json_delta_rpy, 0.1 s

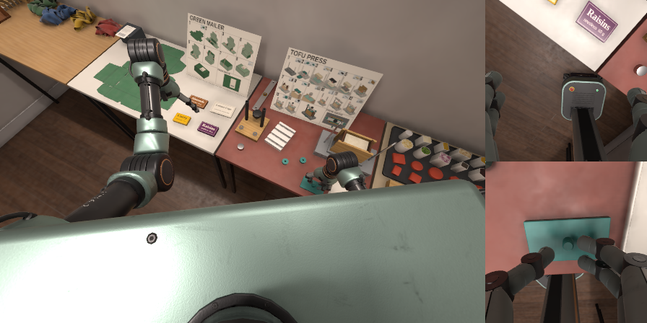R 304 -354 49, -1 0 -100, -56 -83 0, 24, tips 0 -21 145, 12 19 147, -12 20 146. L 589 193 266, 0 0 -100, 0 -100 0, 126, tips 0 75 145, 12 -74 147, -12 -74 147. Base. Camera 112 -8 832, 39 -4 -92, -11 -99 0

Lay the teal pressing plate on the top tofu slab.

{"right": {"position": {"x": -0.2, "y": -0.4, "z": -5.6}}}
